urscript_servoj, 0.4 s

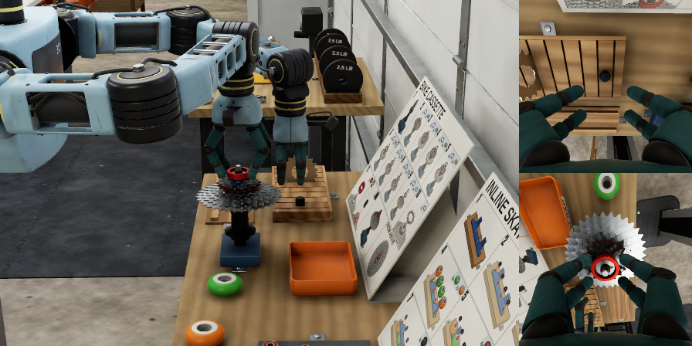R joints 94 27 -87 100 -86 94 81, 443 -51 168, 0 0 -100, -99 13 0, 36, tips 18 -26 131, 19 26 131, -19 26 131, -19 -26 131. L joints 87 28 -94 80 -92 85 -38, 537 120 80, 0 0 -100, 0 -100 0, 51, tips 18 33 117, 19 -34 117, -19 -33 117, -19 33 117. Torso joints 706. Base. Camera 502 -1459 682, -1 94 -35, 100 1 -2
servoj([1.6419, 0.4636, -1.5149, 1.7439, -1.4938, 1.6459, 1.4106]) # right
rq_move(173) # right
set_thumb([0.018, -0.026, 0.131]) # right
set_index([0.019, 0.026, 0.131]) # right
set_middle([-0.019, 0.026, 0.131]) # right
set_ring([-0.019, -0.026, 0.131]) # right
servoj([1.5237, 0.4904, -1.6326, 1.3929, -1.5977, 1.4798, -0.6656]) # left
rq_move(139) # left
set_thumb([0.018, 0.033, 0.117]) # left
set_index([0.019, -0.034, 0.117]) # left
set_middle([-0.019, -0.033, 0.117]) # left
set_ring([-0.019, 0.033, 0.117]) # left
set_torso([0.706])
set_base([0.000, 0.000, 0.0000])

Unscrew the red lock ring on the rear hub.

servoj([1.6865, 0.4649, -1.5607, 1.7424, -1.4601, 1.6127, 2.4199]) # right
rq_move(199) # right
set_thumb([0.018, -0.020, 0.131]) # right
set_index([0.019, 0.018, 0.131]) # right
set_middle([-0.019, 0.018, 0.131]) # right
set_ring([-0.019, -0.018, 0.131]) # right
servoj([1.5257, 0.4906, -1.6315, 1.3934, -1.5963, 1.4822, -0.6654]) # left
rq_move(140) # left
set_index([0.019, -0.034, 0.116]) # left
set_middle([-0.019, -0.034, 0.116]) # left
set_ring([-0.019, 0.034, 0.116]) # left
set_torso([0.705])
set_base([0.000, 0.000, 0.0002])
